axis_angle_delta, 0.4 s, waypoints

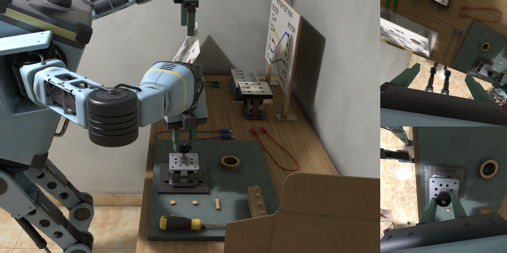R 417 -290 134, 0 1 -100, 99 15 0, 34. L 482 46 375, 0 0 -100, 0 -100 0, 110. Base. Camera 232 -1248 734, 18 86 -48, 98 -19 3

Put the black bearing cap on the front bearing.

right position: 0.0 0.0 -2.8; rotation: 0.20 -0.98 0.07 0.2; gripper: 2.4
left position: 0.0 0.0 0.0
